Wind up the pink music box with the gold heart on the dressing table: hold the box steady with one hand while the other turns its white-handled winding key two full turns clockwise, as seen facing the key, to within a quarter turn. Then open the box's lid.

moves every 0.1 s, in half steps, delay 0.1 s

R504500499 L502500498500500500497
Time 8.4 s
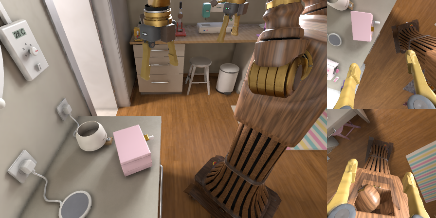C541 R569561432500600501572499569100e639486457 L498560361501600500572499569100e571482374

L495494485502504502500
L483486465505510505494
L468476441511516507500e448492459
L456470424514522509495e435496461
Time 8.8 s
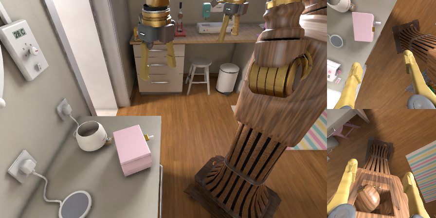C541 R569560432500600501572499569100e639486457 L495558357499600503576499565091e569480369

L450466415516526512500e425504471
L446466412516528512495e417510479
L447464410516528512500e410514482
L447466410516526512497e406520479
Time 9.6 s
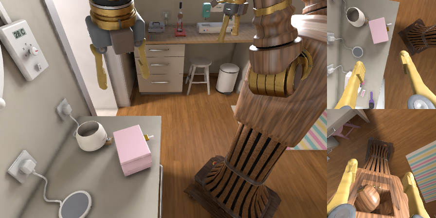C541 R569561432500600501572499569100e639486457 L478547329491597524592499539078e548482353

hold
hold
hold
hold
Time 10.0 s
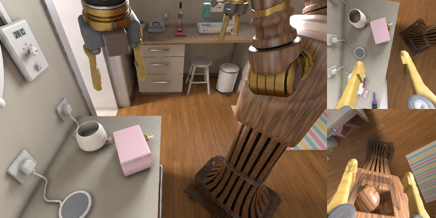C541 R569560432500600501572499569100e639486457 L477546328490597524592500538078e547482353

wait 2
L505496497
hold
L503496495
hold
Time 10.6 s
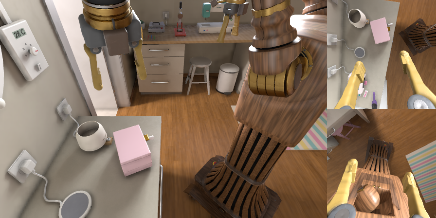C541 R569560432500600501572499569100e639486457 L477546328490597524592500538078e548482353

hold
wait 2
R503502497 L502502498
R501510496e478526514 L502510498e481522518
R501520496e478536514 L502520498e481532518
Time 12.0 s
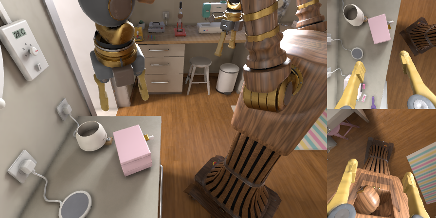C541 R569577432501600501572499569100e638503457 L477563328490597524592500538078e547498353

R503546497e480564514 L503548497e480560516
R503546497e480564514 L503548497e482560516
R503548497e480564514 L503548497e482560516
R502546498e480564514 L502546498e482560516
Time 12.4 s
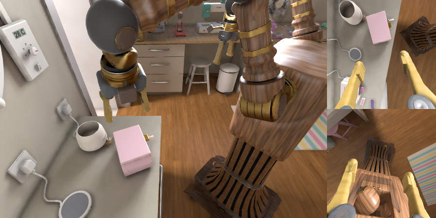C541 R569586432500600501572499569100e638512457 L477572328490597524592500538078e547507353

R502548498e480564514 L500548498e482560516
R502546498e481562512 L500546498e482560516
R501550496e479562512 L503550497e482560516
R501548496e479562512 L503548497e482560516
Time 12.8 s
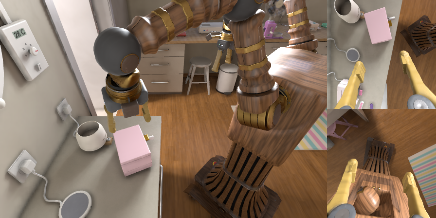C541 R569595432500600501572499569100e638521457 L477581328490597524592500538078e547516353

R503546497e480564514 L503546497e482560516
R502548498e480564514 L502548498e482560516
R502548498e480564514 L502548498e482560516
R502550498e480564514 L502550498e482560516
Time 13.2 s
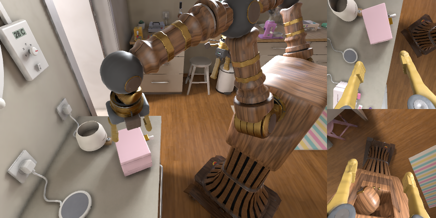C541 R569604432500600501572499569100e638530457 L477590327490597524592500538078e547526353

R503548497e481564512 L500548498e482560514
R503550497e481564512 L502550498e482560514
R501548496e481564512 L503546497e482560514
R500548498e481564512 L503548497e482560514
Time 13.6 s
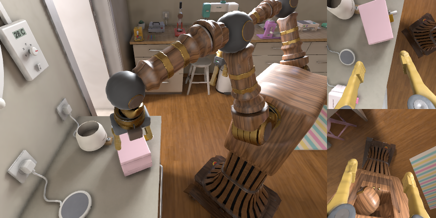C541 R569614432500600501572499569100e638539457 L477600328490597524592500538078e547535353

R502548498e481564512 L500548498e482560514
R502550498e483564512 L502550498e482560514
R502548498e483564512 L502548498e484560515
R502550498e483564512 L502550498e484560515
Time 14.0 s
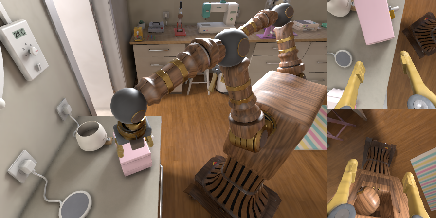C541 R569623432500600501572499569100e638549457 L477609328490597524592500538078e547544353

R503550497e481564512 L502550498e482560514
R503550497e481562512 L503550497e482560514
R501546496e483562512 L501548496e482558514
R500546498e483562512 L500546498e482558514
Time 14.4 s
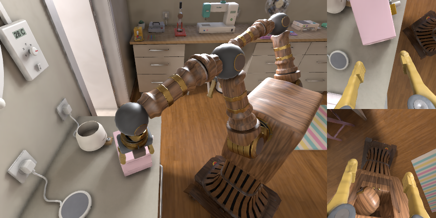C541 R569633432500600501572499569100e638558457 L477619327490597524592500538078e547554353

R502548498e483562512 L502548498e484558515
R502548498e483562512 L502548498e484558515
R502544498e485562513 L502544498e484558515
R502536498e485560511 L500536498e486558515
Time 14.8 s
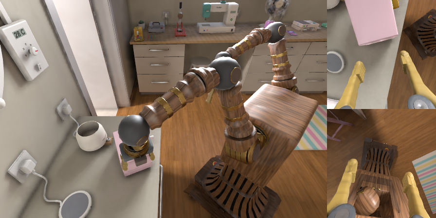C541 R569642432500600501572499569100e638567458 L477628327490597524592500538078e547563353

R502526498e485550511 L502526498e486548515
R502518498e485536511 L502516498e487534513
Re483522512 L503508497e485518513
hold
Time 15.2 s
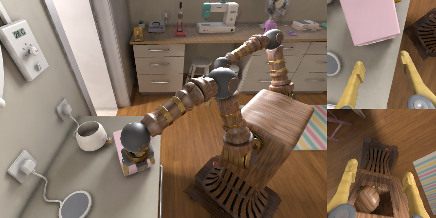C541 R569646432500600501572499569100e638573458 L477632328490597524592500538078e547568353

hold
hold
hold
E405500
hold
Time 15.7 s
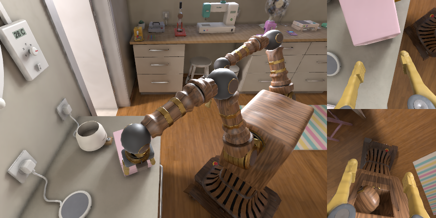C541 R569646432500600501572499569100e638572458 L477632327490597524592500538078e547568353

hold
hold
hold
hold
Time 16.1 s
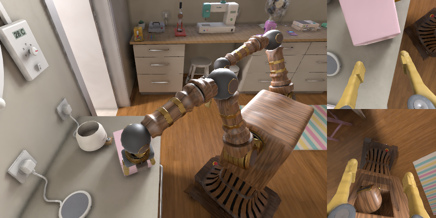C541 R569646432500600501572499569100e638572458 L477632327490597524592500538078e547568353

R493504491496494502500 L498522502e473516527
R482510482493488507495 L496546504e460524541
R469516473487480511500 L493574509e454530541
R460520466482474516496 L493590511e453530531
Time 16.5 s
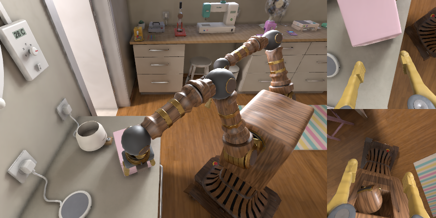C541 R567648430498600498569503572095e636574459 L477637328490597524592500538078e543570356

R456520463480472518500 L492588517e456528525
R454520463480472520497 L490574521500502500500e462524524
R454518463482472522500 L485546532e469524528
R456516463482472524496 L480522538500506502500e475522531
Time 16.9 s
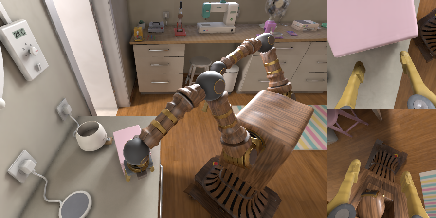C541 R557652423487598483552521583089e631579464 L474653333491597524593499537078e538573358

R456514463485474526500 L474506539500514502500
R456512465485474526497 L470500537500522502500
R456510467485476528500 L464498542502532500500
R456510469487476528497 L461498546502538500500
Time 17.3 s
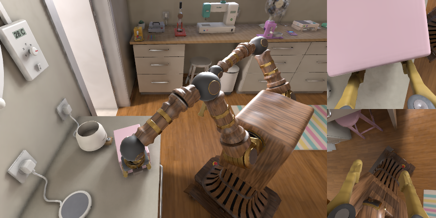C541 R550654417478594473535534587082e627585469 L470654338492597524596500529078e536575360

R457506471489478527500 L459498551502542500500
R457506471489480529496 L460498555502546500500e453534511
R457504474489482529500 L462500560502548502500e453536515
R457502474491482531497 L469500566502548502500e458538519
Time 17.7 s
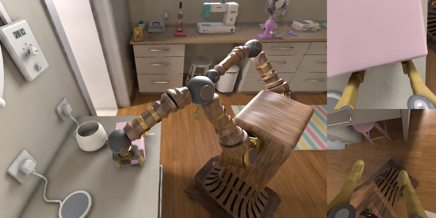C541 R541656412466586462516545588075e623589471 L462654346499597525600500505078e530578359

R459500476493482531500 L479498571502542500500e466534524
R459500478493484531497 L492498577502534500500e477528533
R460498480495486533500 L510496573502510500500e499514544
R460498482495488533497 L527498567502486502500e518504556
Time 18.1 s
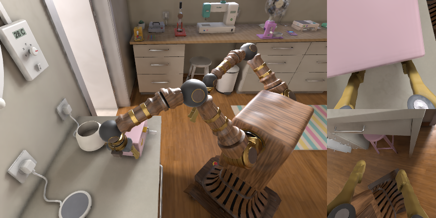C541 R533656408455577454497550586069e619594473 L458654357505597525598500482078e529581363

R462496482497488532500 L539498562502466502500e533500565
R462498486499490532496 L541498562502460500500e538502568
R462496488499492532500 L537498560502458500500
R463494490502494534497 L532496553502462500500
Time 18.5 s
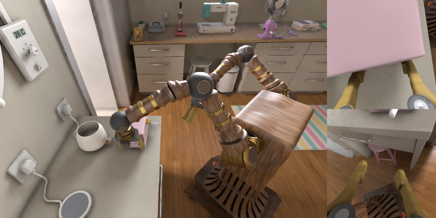C541 R526656405445566449481549585062e616596473 L464654368499597526600500501078e538578372

R465494492502494534500 L525496546502468500500
R467494490504496534497 L518494532502476500500
R469496491503496532500 L514484502
R471496491505498532497 L512466479504492500500
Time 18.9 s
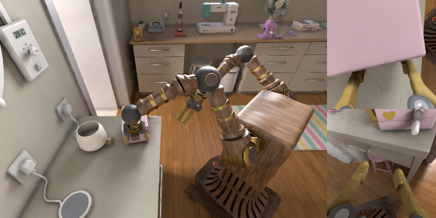C541 R519655404434554448468542585056e614593467 L468654374494597525598501519078e544577377

R469496495507500531500 L511432469506496499500e498494484
R470492499510502533496e476478426 L508404477510498501500e502490480
R470494505510504533500e474488430 L502394498512496501500e500494486
R473494509509504531497e471500441 L500404516512490499500
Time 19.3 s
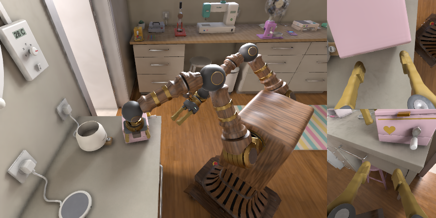C541 R512654404425543450460531586049e612585450 L469641371493595529598500522078e547573372

R473494509511506531500e470512461 L497436530510480495500
R475494511511508529500e470522485 L496464537505472491500
R483494508508506519500e477532531 L499486526503478492500
R494498503505504510500e485542570 L501496512
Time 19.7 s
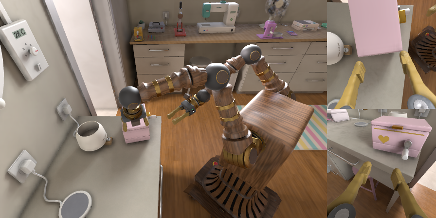C541 R507654407416531455459517589046e609585443 L469630376492594533594496534078e548573374

R500498500e490550592
Re490556594
Re491560587
Re493562581
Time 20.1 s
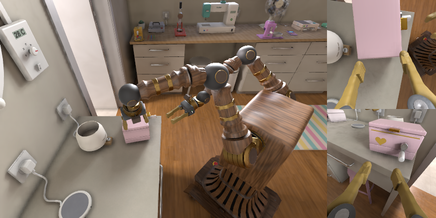C541 R506654407415530457460515590046e609590455 L469630377493594534593494536078e548574374

R502496498500500502497e491560569 L502498502500496500500
R494496503505502510500e487548546 L498498516502486496500
R487496507510506519495 L496498535501474492500
R481496514515510525500 L496498541503470490500
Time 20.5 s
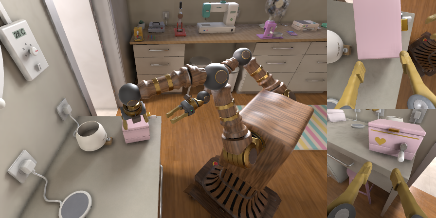C541 R505653408413528458460512591040e608595461 L468630379493594534591492541078e548575376

R482496516517512526497 L498498534503466488500
R484496518519514526500 L500498520506442479500
R484498520519514524497 L501498508507410469500e472534537
R486498524520516522500 L500498500508388461500e472538539
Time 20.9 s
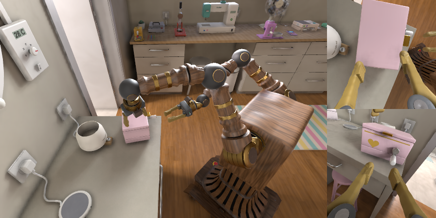C541 R502653411407517467466496594033e605595455 L467630385493594534574482565078e548577381

R488498523520516522500e477526492 L502498498509382457500
R492500519518514518500e478530504 L502500498510382459500
R496500515513512513500e481532514 L502500498510392461500
R499500508507508507500 L502500500507426473500
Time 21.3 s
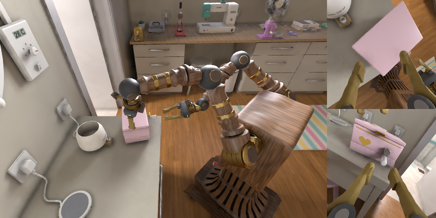C541 R499654416403509477476481595033e602596453 L467630385493594533505467594078e546581386

hold
hold
R502498498 L504498498
hold
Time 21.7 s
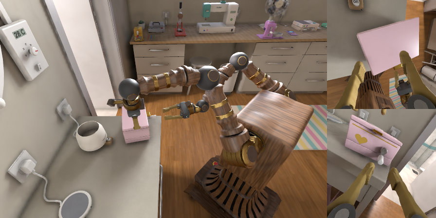C541 R499654417402507480479479596033e602597453 L467630385493594534480465592078e545582387

hold
hold
R504496496
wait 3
R502498496
Re494534539
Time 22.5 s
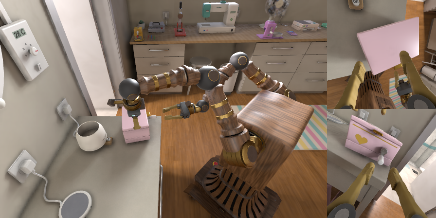C541 R499654416402507480479479596033e602597452 L467630385493594534480465592078e545582386

Re495552565
Re499568583
Re499576581
R500498498e500576570 L502504498
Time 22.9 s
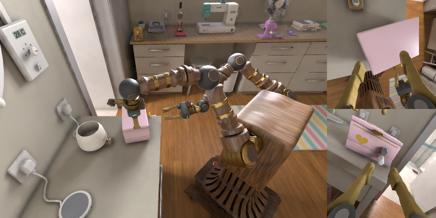C541 R499654416402507480479479596033e602604463 L467630385493594534480465592078e545582386

R491496493500502500500e492560541 L500526498
R483496490e485540510 L498548500500504500500
R478498484500504502500 L497556506
R480498486 L497550510
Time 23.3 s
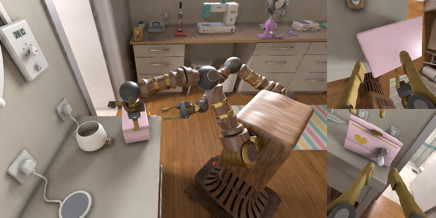C541 R497653415402508481480479596033e601610465 L467635385493594534481465592078e544584388

R489498491 L497544510498502500500
L501538506
L502524502
R500500498 L502524504498500498493
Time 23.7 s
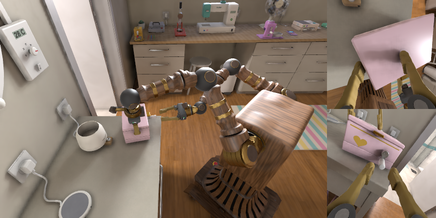C541 R495653414402507482481479596033e599610464 L466641386492593535483464592079e544584389

hold
hold
L502522502494500497492
hold
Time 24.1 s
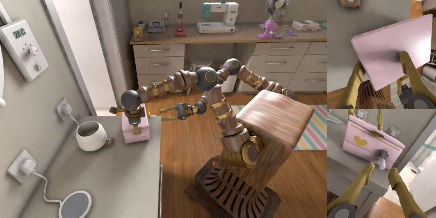C541 R495653414402507482481479596033e599611464 L466641387492593536483463591077e544584389

hold
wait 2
R498500500
R496500500
hold
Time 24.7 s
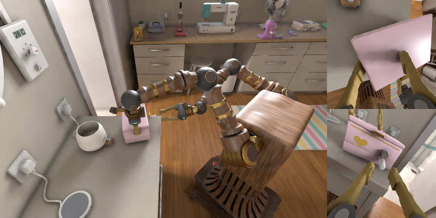C541 R495653414402507482481479596033e599611464 L466641387492593536483463591077e544584389

hold
hold
R483504496
R469506493
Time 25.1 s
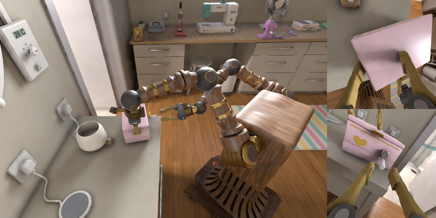C541 R494654414402507482481479596033e599611463 L466641387492593536483463591077e544584389

R459508490
R457506491
R459504490
R463502492
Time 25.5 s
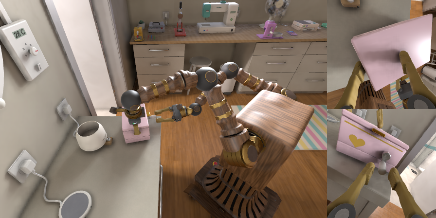C541 R486655412402507482481479596033e595615459 L466641387492593536483463591077e544584389

R475500495
R490500497500500498467
hold
R500498498
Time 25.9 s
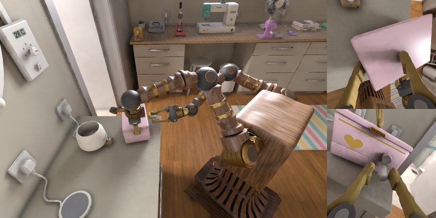C541 R483655412402507482481479596020e594615457 L466641387492593536483463591077e544584389

hold
R501500494496500500500
R501500490475500497500
R502500486451500491500
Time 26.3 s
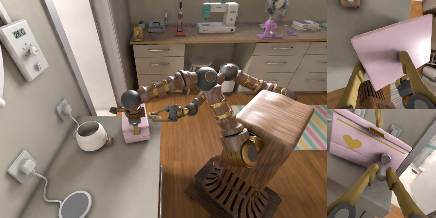C541 R483655412402507482482487597016e594616458 L466641387492593536483463591077e544584389

R504496477416498483500e499582546
R505492473389498478500e500606552
R505488473371498476500
R505482475367498476500
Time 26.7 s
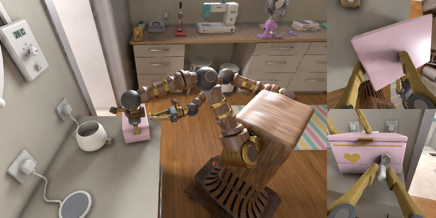C541 R483654409403507479484544588016e594630466 L466641387492593536483463591077e544584389

R504478479364500474500
R502476484364498474500
R501474488364498474500e506626495
R501472494365500476500e506630481
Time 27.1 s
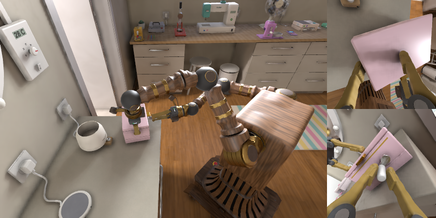C541 R484650407403503474496596527016e595649468 L466641387492593536483463591077e544584389

R500472500363500477500e506626467
R499474506363500477500e507616455
R497476512365500476500e508606445
R496480517365500476500e507594437
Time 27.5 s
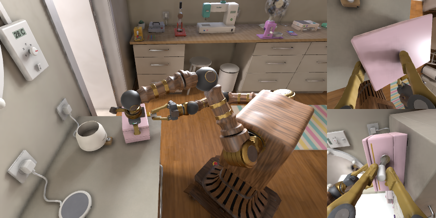C541 R483645408403497475511584446016e596670462 L466641387492593536483463591077e544584389

R496486521364502474500e507566451
R495490525364502474500e503534472
R495498525364502474500e503514490
R495504527367502476500e504508498
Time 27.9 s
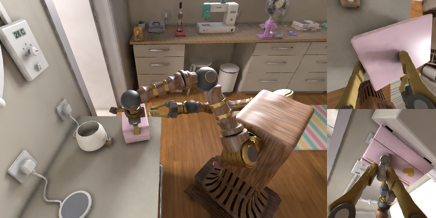C541 R483643412402493479520513403016e597678455 L466641387492593536483463591077e544584389

R496508523377502477500e502506498
R496512521389502478500e502504500
R498516516399502479500e502502502
R498518514401502479500e502502502
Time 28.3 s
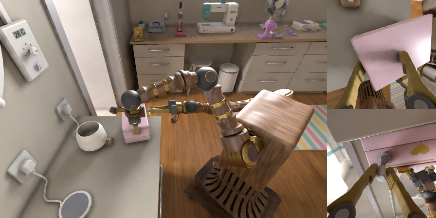C541 R482644416401493485516444419016e597680455 L466641387492593536483463591077e544584389

R499522510401500481500e502502504
R499524508401500481500e500500504
R500524504401500481500e501498506
R500526500405500480500e501496506
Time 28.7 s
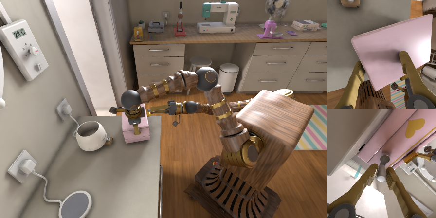C541 R482647418401497488507406467016e598680455 L466641387492593536483463591077e544584389

R502522498420500483500e501494508
R502520496438500487500e500500502
R501514494463500490500
hold
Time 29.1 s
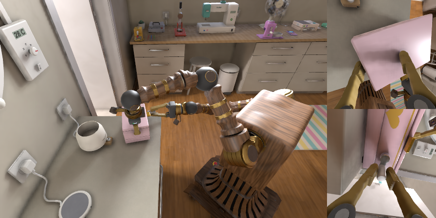C541 R481650418401500489499400508016e598680455 L466641387492593536483463591077e544584389

hold
R502506496500498498500
hold
hold
